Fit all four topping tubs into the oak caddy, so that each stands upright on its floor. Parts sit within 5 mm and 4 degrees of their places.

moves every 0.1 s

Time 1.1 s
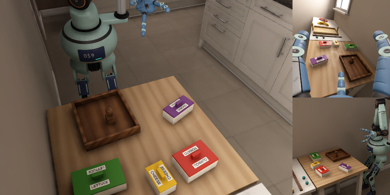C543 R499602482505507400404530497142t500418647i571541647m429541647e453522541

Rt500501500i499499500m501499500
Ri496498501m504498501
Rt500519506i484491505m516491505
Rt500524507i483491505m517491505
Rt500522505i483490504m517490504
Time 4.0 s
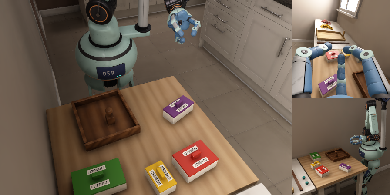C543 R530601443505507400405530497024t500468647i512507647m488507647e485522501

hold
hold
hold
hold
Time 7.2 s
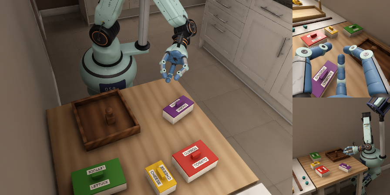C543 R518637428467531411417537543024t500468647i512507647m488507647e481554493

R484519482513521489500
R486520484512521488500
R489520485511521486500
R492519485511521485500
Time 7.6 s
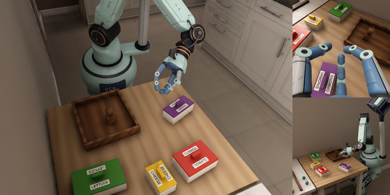C543 R511647421449556435447539575024t500468647i512507647m488507647e482556488

R495519484510520484500
R498518484509519483500
R500517483508520483500
R503514481507519482500
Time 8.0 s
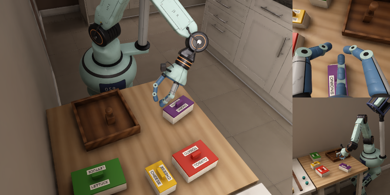C543 R511656415450576459483537591024t500468647i512507647m488507647e483559481

R504513478506519481500
R505511476504519481500
R507510474503519480500
R508508471502518480500
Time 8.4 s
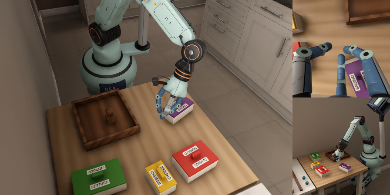C543 R514661404465591477520531593024t500468647i512507647m488507647e482563474

R508505467501518479500
R507502463500517479500
R505499460498518479500
R503496457497518479500
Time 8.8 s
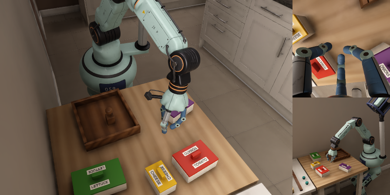C543 R517662390486597482548522585024t500468647i512507647m488507647e479567466

R501494454496518479500
R497492451495518479500
R494491449494518480500
R490490448493517480500
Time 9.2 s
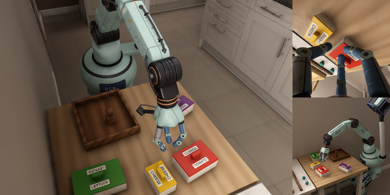C543 R516658366514596475576506564024t500468647i512507647m488507647e474572458

R487492450493516482500
R487497460494513486500
R490504473496509490500
R494504487497505495500
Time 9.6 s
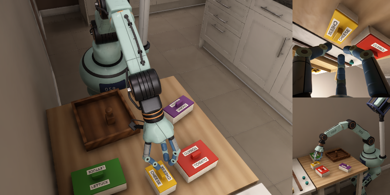C543 R512657351526590465586495550024t500468647i512507647m488507647e470576452

R498502496
hold
hold
hold
R496505500
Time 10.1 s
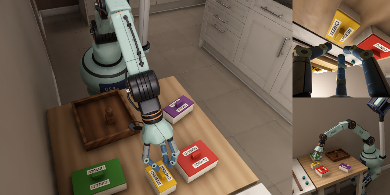C543 R511657350526590464587495550024t500468647i512507647m488507647e469576452

R493510500
R494515500
R498517500500501501500
R500516500
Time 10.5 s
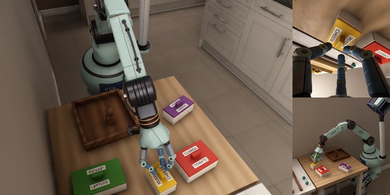C543 R509663350525590464587495549024t500468647i512507647m488507647e469577451

R500515500
R499509500
hold
hold
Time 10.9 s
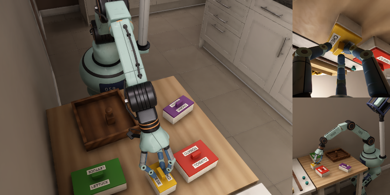C543 R509667350525590463587496549024t500468647i512507647m488507647e469579450

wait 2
Rt500505500i495497500m505497500
hold
Rt500505500i495497500m505497500
Rt500506500i494497499m506497499
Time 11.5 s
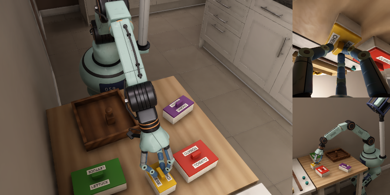C543 R509666350525590463587496549015t500473647i508505647m492505647e469579450

Rt500505500
Rt500505500
Rt500503499i494497497m506497497
Rt500509496i487492491m513492491
Rt500515493i480488485m520488485
Rt500516492i479488484m522488484
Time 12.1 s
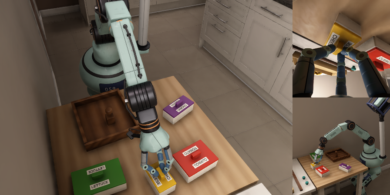C543 R509667350525590463587496549007t500477646i506502647m494503647e469579450

R500500500t500516492i479488484
Rt500516493
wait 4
R499486502
R497472507
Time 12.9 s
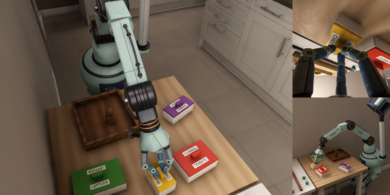C543 R509665350525590464587496549007t500478646i506502647m495503646e469578451

R490466520500501500500
R482466535500502500500
R476474546500502500500
R473484552500502500500
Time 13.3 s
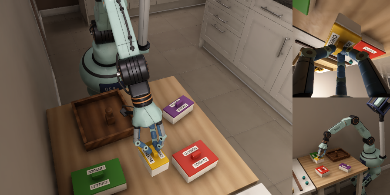C543 R502651364524589462588496547007t500478646i506502647m495503646e464563464

R472492555501502501500
R472496556501502501500
R471499557
R471501556501502500500
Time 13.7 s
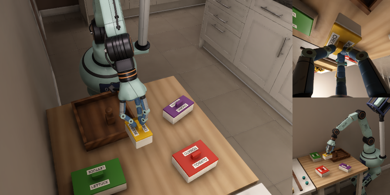C543 R492649385523589461589496545007t500478646i506502647m495503646e457551485

R473503553501502501500
R475504548501502501500
R481506537
R487507524
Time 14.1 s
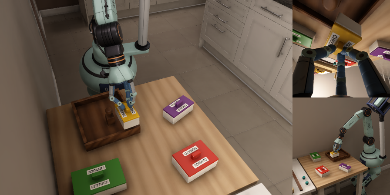C543 R481650407522589461591496542007t500478646i506502647m495503646e452545502

R494505511
hold
R500500500
hold
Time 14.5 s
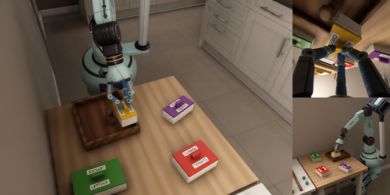C543 R478652411522590462591496542007t500478646i506502647m495503646e452545504

hold
R499502501500501500500
R498504501499501500500
R498505502499501500500
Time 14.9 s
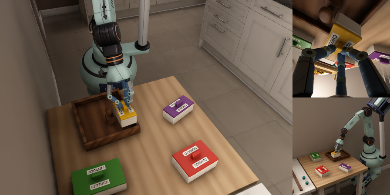C543 R478653411521590461591497542007t500478646i506502647m495503646e452545503

R498505502
R498505501499501500500
R498505501
R499505501
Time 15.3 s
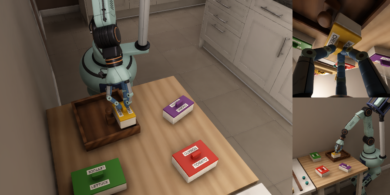C543 R477656412521589460591497540007t500478646i506502647m495503646e452545503

R499505501
R498505501
R498505501
R499505500
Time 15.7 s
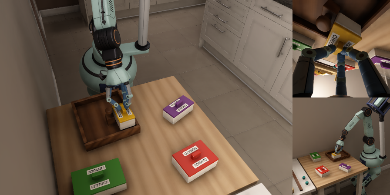C543 R477658412521589460591497540007t500478646i506502647m495503646e452545502

R499505500
R499505500
R500506501
R500506500
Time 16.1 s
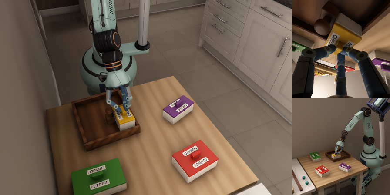C543 R477660412521589460591497540007t500478646i506502647m495503646e453546500

R500505500
R501505499
R501505499
R501505500
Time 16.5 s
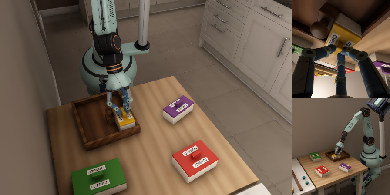C543 R477663412521589460591497540007t500478646i506502647m495503646e453546498

R501505500
hold
hold
R500501500t500497499i496498496m504498496
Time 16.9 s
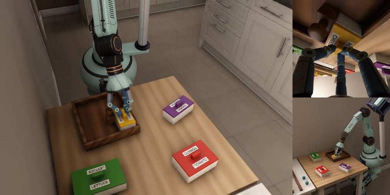C543 R477664412521589460591497540007t500478646i505502646m495503646e453546497

Rt500494498i504503500m496503500
Rm496503500
Rt500494498i505504501m496503501
Rt500493501m496503501
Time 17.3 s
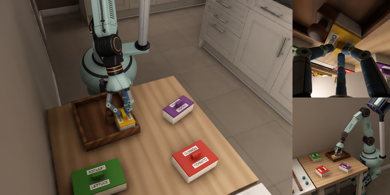C543 R477664412521589460591497540017t500472644i509505646m491505646e453546497

Rt500496502m497502500
hold
hold
Rt500501501
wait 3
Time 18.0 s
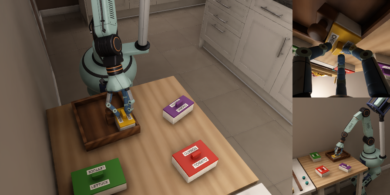C543 R477664412521589460591497540023t500468647i511506647m488507646e453546497

R503491500500501500500
R505483501500502500500
R509484503500505500500
R512489504501508499500
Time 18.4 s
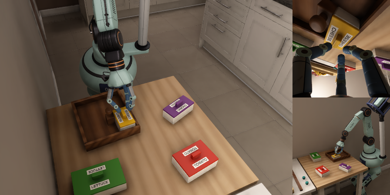C543 R478660412520589459592497538023t500468647i511506647m488507646e453545501

R514493503500510499500
R514495503500510499500
R515496504500510499500
R515497504500510499500
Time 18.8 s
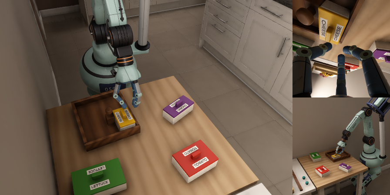C543 R485657414514589457597496523023t500468647i511506647m488507646e452545503

R516497504500510499500
R517498505500511500500
R520498505500513500500
R522498505500514499500
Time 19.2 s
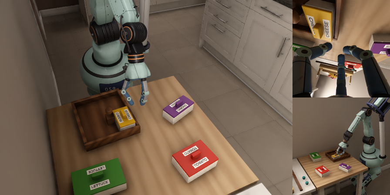C543 R493655416507589455600495506023t500468647i511506647m488507646e453545501

R526498507499517498500
R531499508499520498500
R536500509499523499500
R539500509499525499500
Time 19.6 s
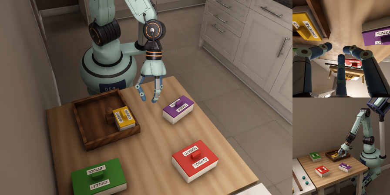C543 R503655418497588453598493482023t500468647i511506647m488507646e458547496

R541501510498526499500
R541502510498527498500
R540503510499526498500
R538504510499525499500
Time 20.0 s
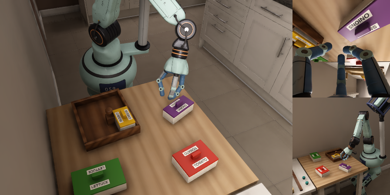C543 R522655423479587456581491442023t500468647i511506647m488507646e474553488

R532506508499518500500
R524508506499510500500
R513505504499505499500
hold
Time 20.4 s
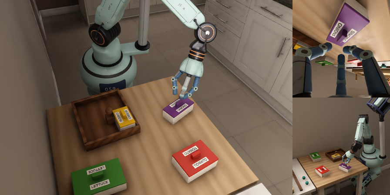C543 R533658426471587460568490428023t500468647i511506647m488507646e485559485

hold
hold
R500510499501499500500
R501519500
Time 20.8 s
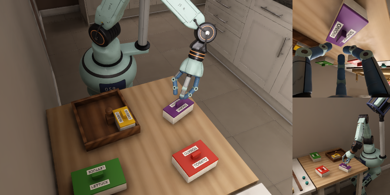C543 R533659426471587460569489428023t500468647i511506647m488507646e485559484

R501522500
R501519500
R500512500
hold
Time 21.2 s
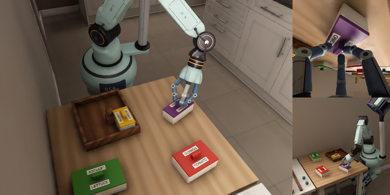C543 R533667426471587460569490428023t500468647i511506647m488507646e489562482

hold
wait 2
Rt500506500i495497500m504498500
hold
Rt500506500i495497500m504498500
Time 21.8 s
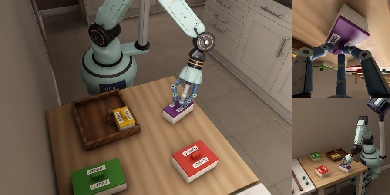C543 R533667426471587460569490428017t500472647i509505647m490506647e489562482

Rt500506500i500500499m504497500
Rt500506500m504497500
Rt500506500m504497500
Rt500505497i490495495m507496495
